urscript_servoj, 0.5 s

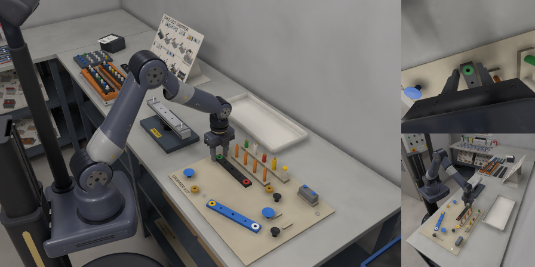R joints -13 44 82 0 54 -92, 533 111 27, 0 0 -100, 97 25 0, 44. Torso joints 486. Camera 144 -961 972, 23 77 -59, 95 -30 -3
servoj([-0.2289, 0.7677, 1.4362, 0.0029, 0.9366, -1.6010])
rq_move(152)
set_torso([0.486])

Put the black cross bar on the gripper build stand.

servoj([-0.1392, 0.7761, 1.4215, 0.0028, 0.9433, -1.6908])
